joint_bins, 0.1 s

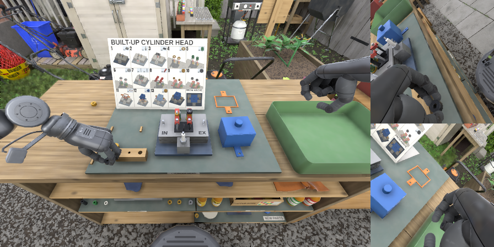R joints 145 80 -115 121 95 -76 27, 369 -327 248, 0 -1 -100, 97 26 0, 9, tips 17 29 107, 18 64 108, 6 44 74, -10 40 66, -21 39 59. L joints 83 78 -85 120 116 -64 -54, 312 246 70, -1 0 -100, -3 100 0, 14, tips 15 -32 124, 24 -61 125, 6 -61 125, -10 -42 56, -22 -41 51. Torso joints 275. Base. Head 0 45. Camera 69 -2 498, 68 0 -73, 0 -100 0

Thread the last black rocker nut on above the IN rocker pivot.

128 128 128 128 128 128 128 24 128 128 128 128 128 128 128 128 128 128 128 128 128 128 128 131 127 131 135 115 136 163 0 128 128 128 128 128 128 128 128 128 128 128 128 128 128 128 128 128 128 128 128 128
